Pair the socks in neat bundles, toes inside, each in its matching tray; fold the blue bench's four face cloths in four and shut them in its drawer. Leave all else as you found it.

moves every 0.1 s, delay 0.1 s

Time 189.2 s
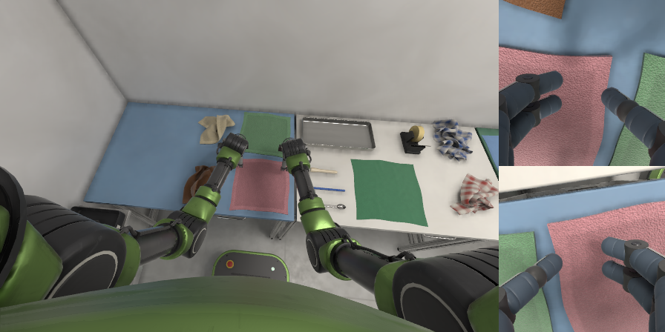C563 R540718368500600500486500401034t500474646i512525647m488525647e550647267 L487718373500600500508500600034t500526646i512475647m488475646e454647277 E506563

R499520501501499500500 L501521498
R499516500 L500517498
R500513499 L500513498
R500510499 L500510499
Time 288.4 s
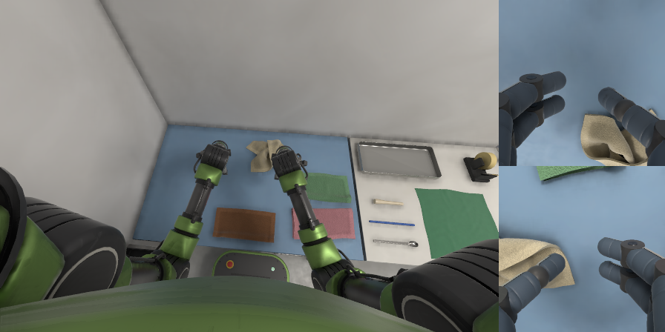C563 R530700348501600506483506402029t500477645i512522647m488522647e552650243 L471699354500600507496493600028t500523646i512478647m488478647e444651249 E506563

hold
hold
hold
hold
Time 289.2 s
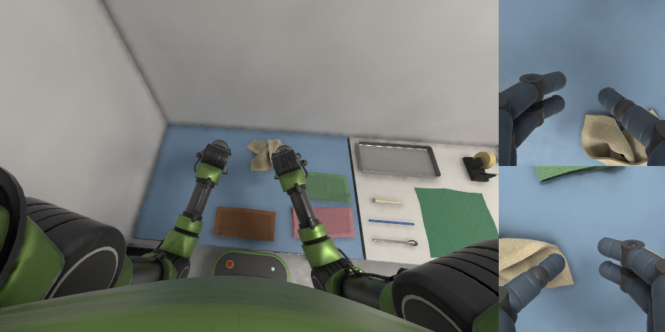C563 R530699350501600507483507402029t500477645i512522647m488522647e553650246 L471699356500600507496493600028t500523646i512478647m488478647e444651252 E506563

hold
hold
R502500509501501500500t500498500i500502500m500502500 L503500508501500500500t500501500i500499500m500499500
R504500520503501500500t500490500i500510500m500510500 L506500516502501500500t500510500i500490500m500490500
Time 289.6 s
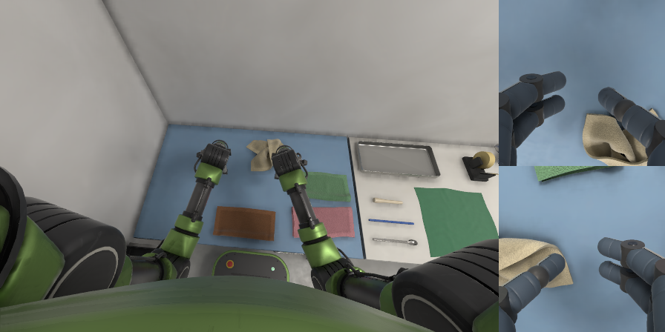C563 R530699350501600507483507402029t500477645i512522647m488522647e553651247 L471699356500600507496493600028t500523646i512478647m488478647e444651253 E506563

R506501535505502500500t500482500i500519500m500519500 L510501529504502500500t500518500i500482500m500482500
R508502547506502500500t500482500i500518500m500518500 L513502538505502499500t500519500i500481500m500481500
R510501555508503500500i500513500 L515502546506502499500
R510501559508503500500 L516502549506502499500
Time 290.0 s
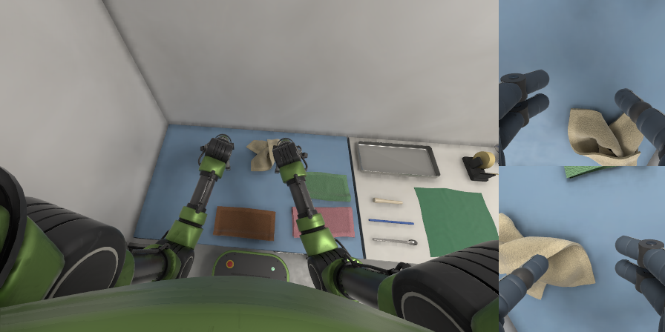C563 R532700362501599512481512402062t500459645i512539647m488539647e551650253 L474700366500599511498489599062t500540646i512461647m488461647e446650259 E506563

R511501559509504500500 L517502549506502499500
R510501557508504499500 L516501547506503499500
R508501546507503499500m500501500 L514500538506502499500
R506500534506502500500 L510500528505502500500
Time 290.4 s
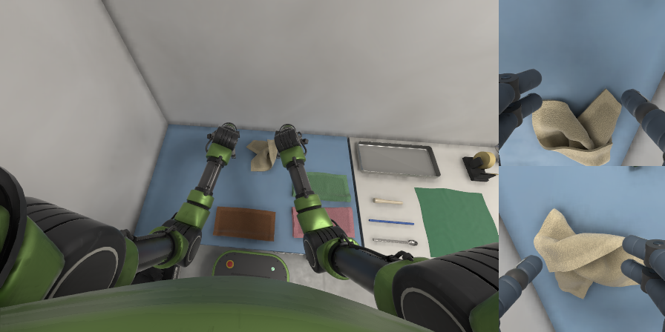C563 R536701381502598520477520405069t500456645i512543647m488542647e549647266 L479701382502598517500483598069t500544646i512457647m488457647e450649271 E506563

R503500519504501500500 L506500516
R502499508
hold
hold
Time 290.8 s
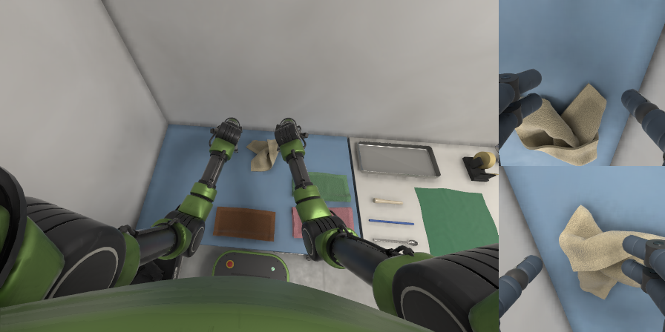C563 R537701388502597524476524406069t500456645i512543647m488543647e548645273 L481701388502598520502480598069t500544646i512457647m488457647e452647277 E506563

hold
B501504500
B504516500
B509532500
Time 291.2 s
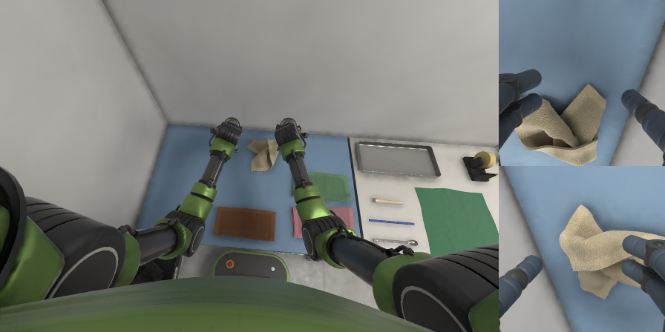C563 R536701389502597524476524406069t500456645i512543647m488543647e547645273 L481701388502598521502479598069t500544646i512457647m488457647e452647277 E506563

B512543499
B512546500
B510541500
B507527500
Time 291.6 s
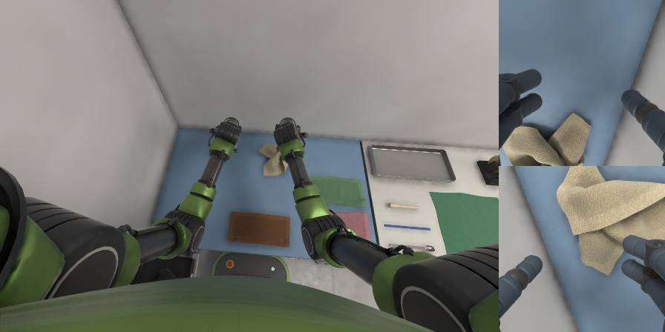C563 R537701388503597524476524406069t500456645i512543647m488543647e551645272 L481701388502598520501480598069t500544646i512457647m488457647e455647276 E506563

hold
hold
hold
hold
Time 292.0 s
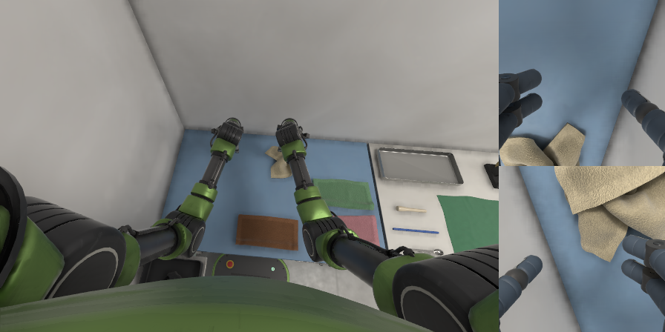C563 R538701388502597524476524406069t500456645i512543647m488543647e549645273 L483701387502598521502479598069t500544646i512457647m488457647e453647276 E506563

hold
hold
hold
hold
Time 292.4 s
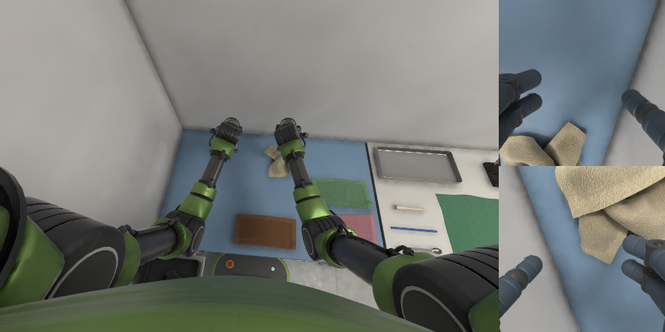C563 R537701388503597524476524406069t500456645i512543647m488543647e548645273 L481701388502598521502479598069t500544646i512457647m488457647e453647277 E506563

hold
R503499498
hold
hold
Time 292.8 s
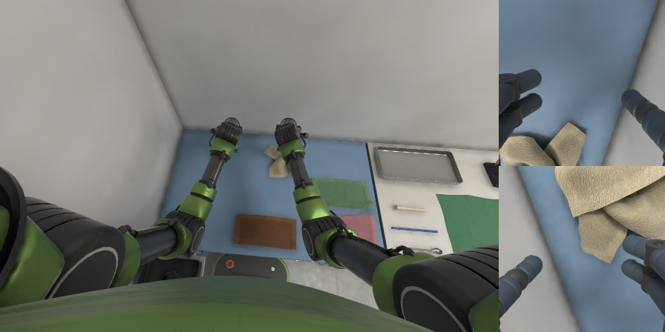C563 R537701388502597524476524406069t500456645i512543647m488543647e547645273 L481701388502598521502479598069t500544646i512457647m488457647e452647277 E506563

hold
R499499499500504501500t500506500i500494500m500494500 Lt500494500i500506500m500506500
R499499499501508502500t500512500i500488500m500488500 Lt500488500i500512500m500512500
R500499498502513504500t500512500i500488500m500488500 L501499498t500488500m500512500
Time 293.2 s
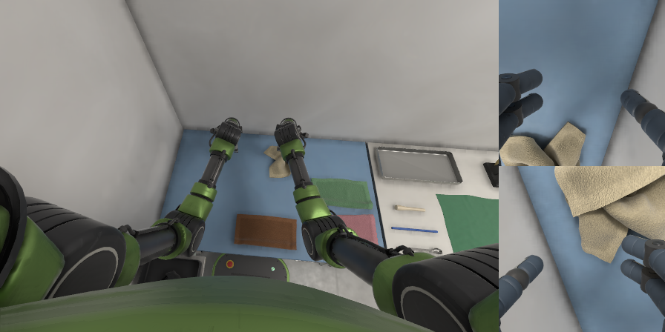C563 R537701388502597524474524406065t500459645i512540647m488540647e548645273 L482701388502598521502479598065t500541646i512460647m488460647e453647277 E506563

R499499499502517505500t500501500i500499500m500499500 Lm500507500
R499499499502520506500t500509499i500493499m500493499 L501500498t500491498i500507499m500507499
R498499499502522507500t500503500i500496500m500496500 Lt500497500i500504500m500503500
R498500499502524507500t500510498i500492498m500492498 L500501498t500492498i500507499m500506499
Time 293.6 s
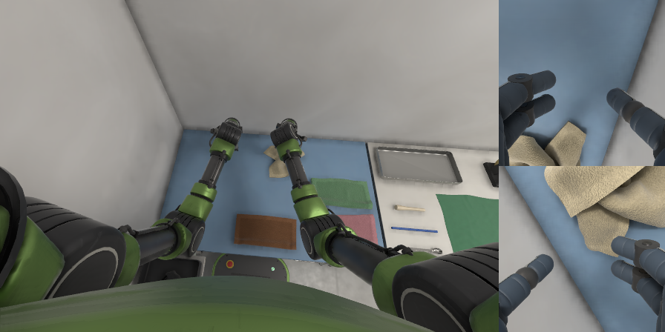C563 R536701388502597526456524414046t500469645i512532647m488531647e547644274 L482701388502598521502479598041t500529645i512471647m488470646e452647277 E506563

R498500499502524507500t500520494i500484496m500484496 Lt500483495i500514497m500514497
R499500499502524507500t500504500i500497500m500497500 L501500498t500497500i500503500m500503500
R499500498502524507500t500494502i500503502m500503502 Lt500505502i500497501m500498501
R499500498502524507500 L501500498t500510503
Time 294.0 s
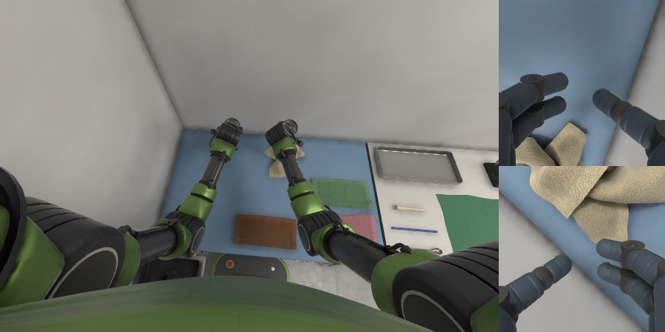C563 R536701388501596528432521429024t500481643i512522645m488522645e545643276 L482701387502598521502479598024t500520643i512479646m488478645e452647276 E506563

R499499499503524507500 L501500498499500500500m500496501
R499500499502524507500i500502500m500502500
R499500499502524507500 L501500498
R498500499502524507500
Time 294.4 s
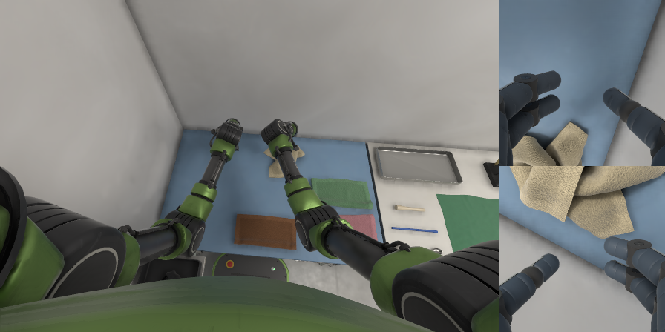C563 R536701388501595530414516451039t500471645i512528647m488527647e543642279 L482702387502598520502480598037t500528645i512474647m488473647e452647277 E506563

R499500498502524507500
R499500498502524507500 L500500498
R499499499502524507500
R499500499502524507500 L501500498
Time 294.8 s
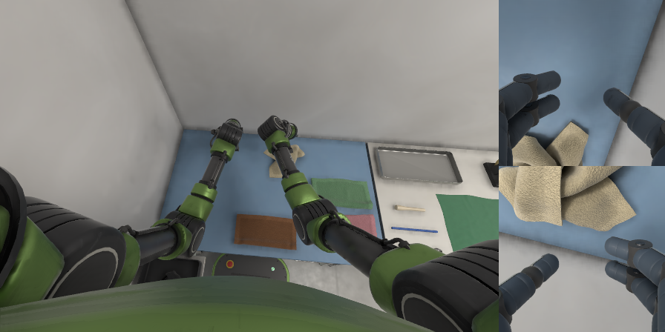C563 R535702388501595532403509477040t500471645i512528647m488528647e542640283 L482702387502598520502480598037t500528645i512474647m488473647e453647277 E506563

R499500499502524507500 L501500498
R500500499502524507500
R500500499502524508500 L501500498
R500500499502524509500 L501500498
